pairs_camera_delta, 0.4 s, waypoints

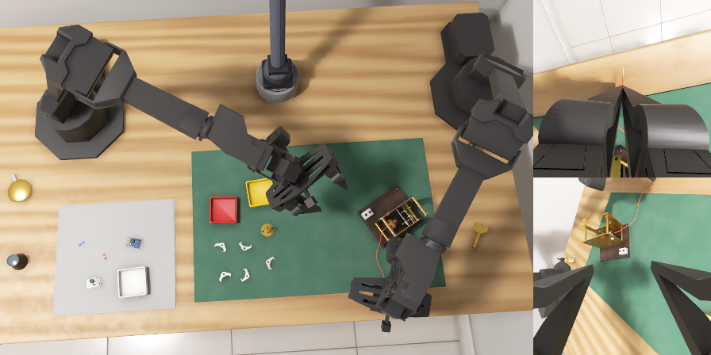R 123 36 948, 65 35 67, -70 61 36, 66. L 234 255 1012, 0 27 96, -97 -22 6, 0. Camera 1071, 0 -27 -96

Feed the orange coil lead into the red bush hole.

R: position x=+0 y=-1 z=+0 rotation rx=+0.1 ry=-0.1 rz=+0.1 | L: position x=+0 y=-2 z=-6 rotation rx=-0.6 ry=-0.1 rz=+0.3
